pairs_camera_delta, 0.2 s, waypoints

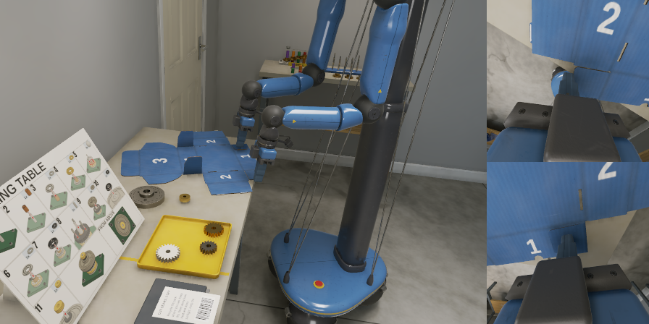R -13 -74 1563, -20 89 42, -24 -46 86, 0. L 51 54 1338, -20 89 41, -24 -45 86, 0. Base. Camera 666, 6 -89 -45

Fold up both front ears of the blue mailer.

R: position x=+0 y=+7 z=+4 rotation rx=-0.2 ry=+0.2 rz=-0.2 grip=+1 | L: position x=-2 y=-5 z=+2 rotation rx=+0.3 ry=+0.1 rz=-0.1
